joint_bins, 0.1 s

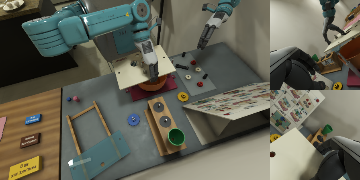R joints 121 24 -97 120 73 -94 109, 465 -75 179, 0 0 -100, 97 -26 0, 85, tips 15 -4 124, 21 97 125, 4 96 126. L joints -45 111 51 113 158 -29 -66, 494 187 203, 21 -45 -87, -36 78 -50, 27, tips 15 -26 124, 21 -68 125, 4 -68 125. Torso joints 262. Base. Camera 737 -277 603, -46 20 -87, 52 85 -8

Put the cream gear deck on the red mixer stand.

129 119 126 118 131 128 127 186 128 128 128 128 128 128 128 128 128 128 128 128 128 128 128 129 73 128 128 128 128 128 128 128 128 128 128 128 128 128
